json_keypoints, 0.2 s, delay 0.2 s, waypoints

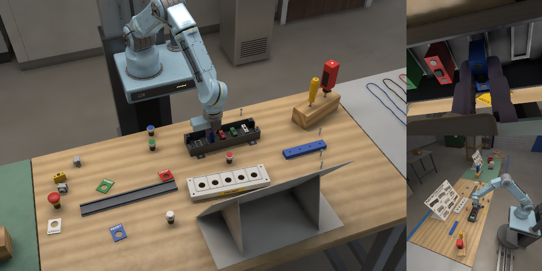R 601 128 46, 0 0 -100, 0 -100 0, 13. Base. Camera 1671 -258 1170, -67 22 -70, 33 94 -2
{"arm": {"points": [600.6, 128.4, 166.1, 600.6, 144.4, 46.1, 600.5, 111.7, 46.2]}, "base": [0.0, 0.0, 0.000]}

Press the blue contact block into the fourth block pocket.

{"arm": {"points": [600.7, 127.2, 160.9, 600.9, 136.9, 40.9, 601.0, 116.9, 40.9]}}
